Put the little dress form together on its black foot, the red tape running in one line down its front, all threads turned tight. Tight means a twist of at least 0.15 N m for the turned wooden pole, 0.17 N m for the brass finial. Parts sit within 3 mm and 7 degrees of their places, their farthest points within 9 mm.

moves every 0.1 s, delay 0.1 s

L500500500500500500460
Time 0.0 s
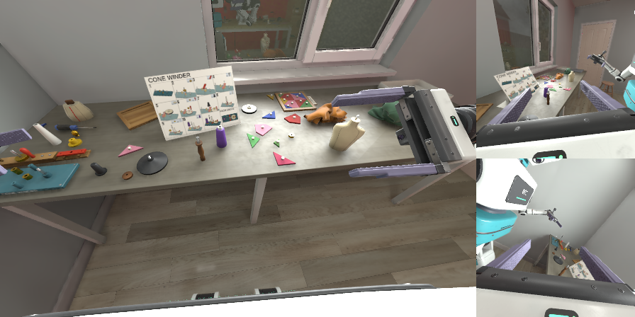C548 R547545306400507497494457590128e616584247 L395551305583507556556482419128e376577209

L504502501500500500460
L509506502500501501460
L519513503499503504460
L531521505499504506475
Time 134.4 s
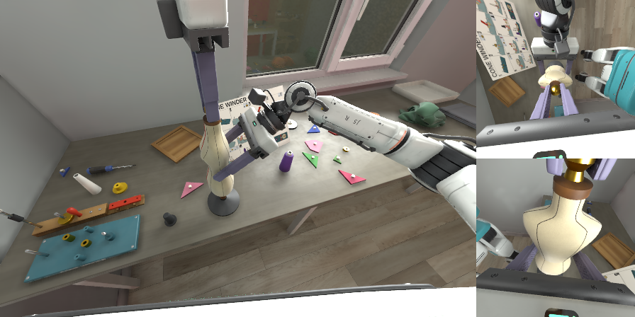C548 R482585321425564483478500597086e596556295 L486545322500600500517500401024e422487283

L500500500501550499500
L500500500500550500500e498509506
L501500500500551500500
L501500500501551500500
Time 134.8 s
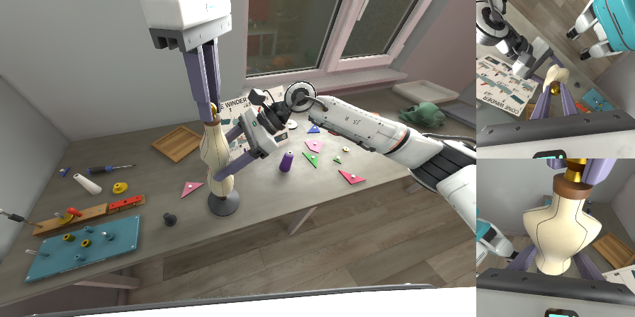C548 R482585321425564483478500597086e596556295 L485545322501600500452500412024e421491285

L500500500501550500500
L500500500500550500500e499509505
L500500500500551500500
L501500500500550500504
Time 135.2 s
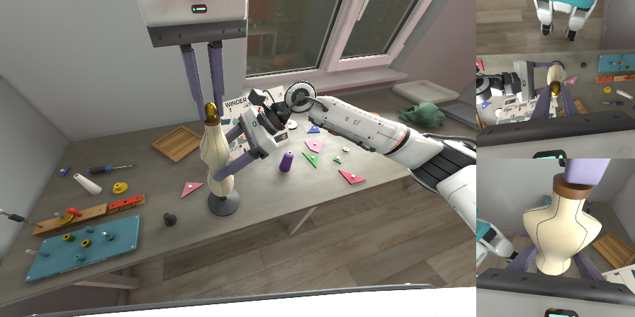C548 R482585321425564483478500598086e596556295 L485545322500600500402500479025e420496289

L501500500500543499500
L500500500500533499500
L500500500501519500500
hold
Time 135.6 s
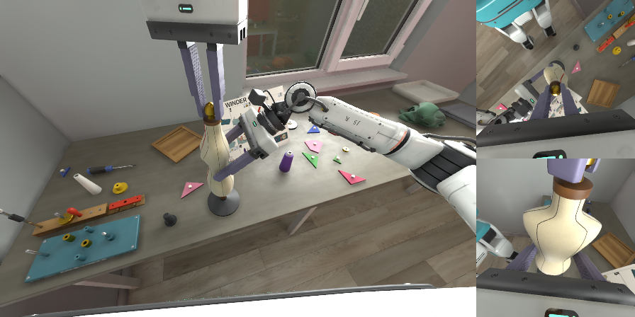C548 R482585321425564483478500598086e596556295 L486545322501600500407501536024e420499290

L500500500500501500500
hold
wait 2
L501500500500500500512
hold
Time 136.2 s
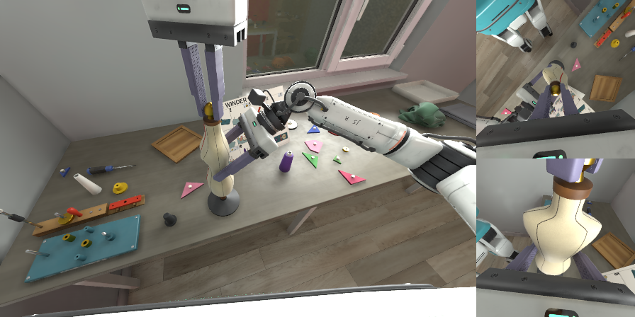C548 R482585321425564483478500598086e596556295 L485545322500600500408500538024e420499290

hold
hold
hold
hold
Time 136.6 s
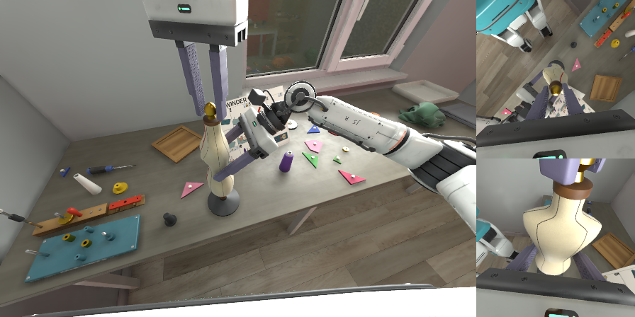C548 R482585321425564483478500597086e596556295 L486545322500600500408500538036e421499290

L499501500500494500500e499496497
L499500500500482500500
L500499500500469500500
L500500500499459500500
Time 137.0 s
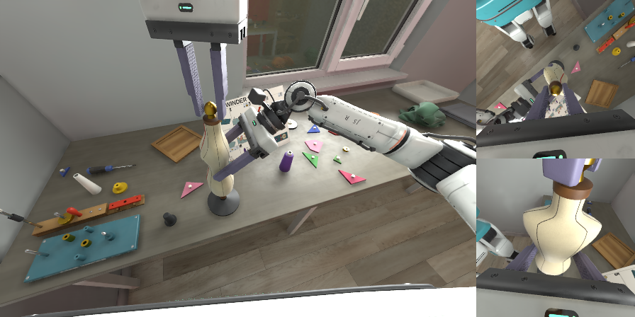C548 R482585321425564483478500597086e596556295 L486545322500600500402500520036e420498289

L500500500500459500500
L500500500500465500500
L500500500500476500500e499493496
hold
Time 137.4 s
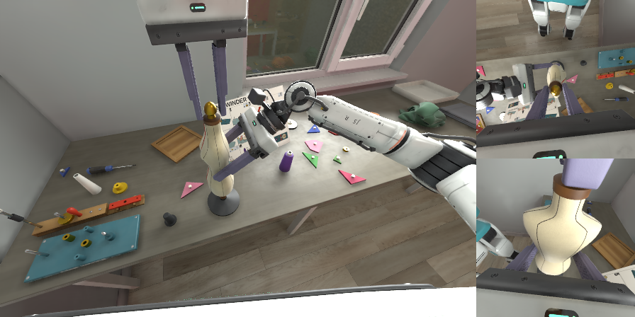C548 R482585321425564483478500597086e596556295 L486545322500600500408500462036e421494288

L500500499500498499500
hold
L500500500500500500464
hold
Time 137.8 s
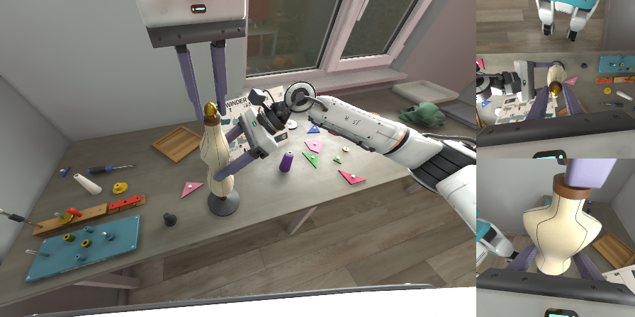C548 R482585321426564483478500597086e596556295 L486545322501600500409501460036e420494287

hold
hold
hold
hold
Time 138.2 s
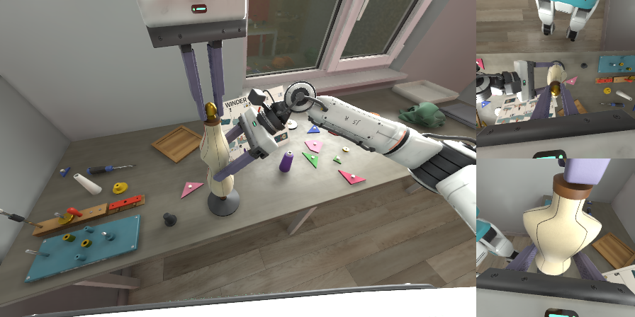C548 R482585321425564483478500597086e596556295 L486545322501600500409501460024e420494287

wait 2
L500500500500510500500
L500500500500520500500
L500500500500529500500
L500500500500534500500
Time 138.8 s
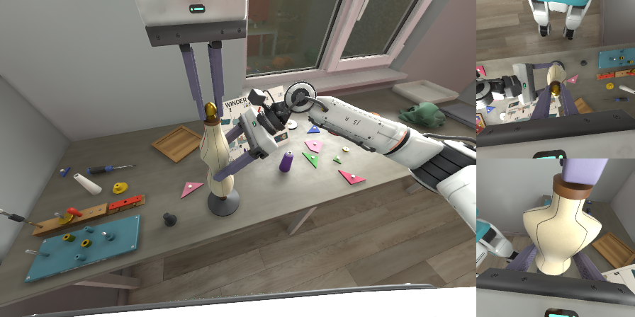C548 R482585321425564483479500598086e596556295 L485545322501600500404501473024e420495288

L501500500500531500500
L500500500500524500500
L500500500501513500500
hold
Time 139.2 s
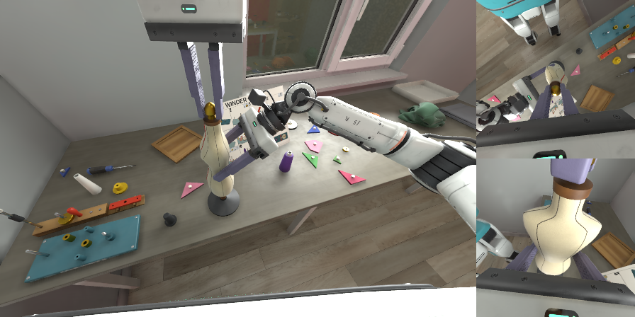C548 R482585321425564483478500598086e596556295 L486545322500600500401500516024e420498290

hold
hold
R500500500500499500516 L500500500500501500516
hold
hold
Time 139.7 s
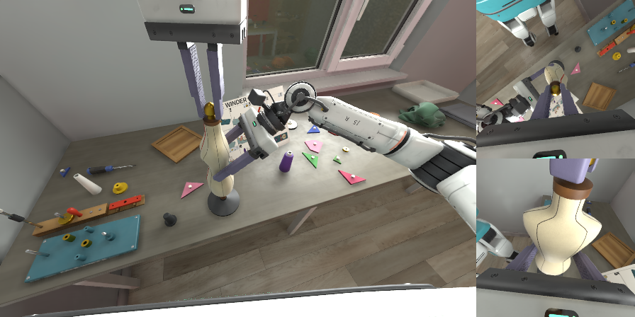C548 R482585321425564483478500598086e596556295 L485545322500600500402500519023e420498290

hold
hold
hold
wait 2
R507500502 L500499496
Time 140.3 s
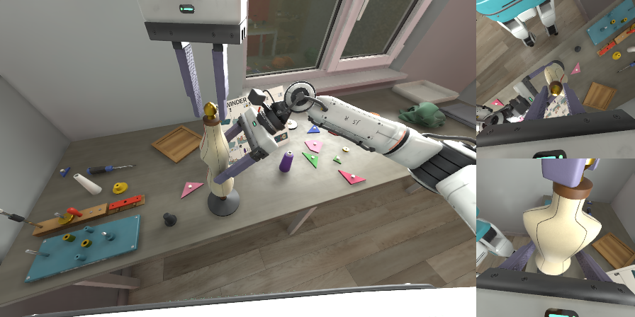C548 R482585321425564483478500597102e596556295 L485545322500600500402500520039e420498290

R516500503 L498496490
R529498503 L494492481e489489490
R539494501500500500526 L490490472500500500540e483482483
R542486492 L483492464499500500540e474486480
